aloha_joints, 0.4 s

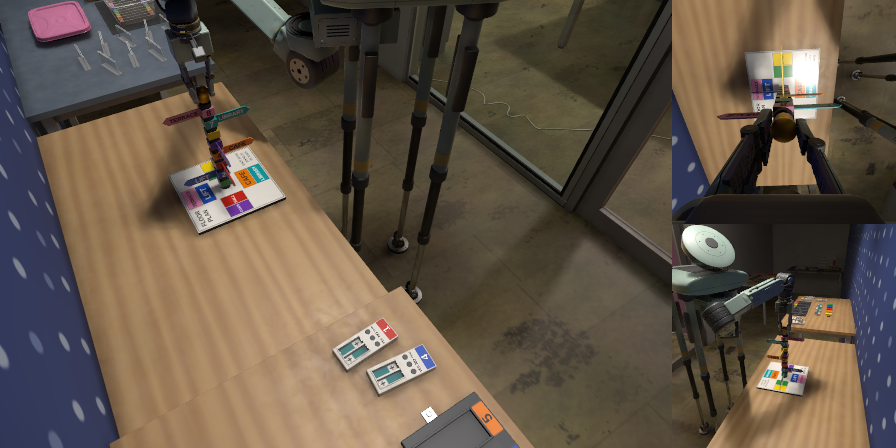R joints 45 118 -56 121 132 -101 156, 500 150 330, 0 0 -100, -92 -38 0, 30. Torso joints 602. Base. Camera 283 1124 944, -7 -65 -76, -99 10 0
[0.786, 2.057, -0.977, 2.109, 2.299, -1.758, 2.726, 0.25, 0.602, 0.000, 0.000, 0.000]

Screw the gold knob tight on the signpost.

[0.787, 2.058, -0.978, 2.109, 2.300, -1.758, 2.726, 0.33, 0.602, 0.000, 0.000, 0.000]
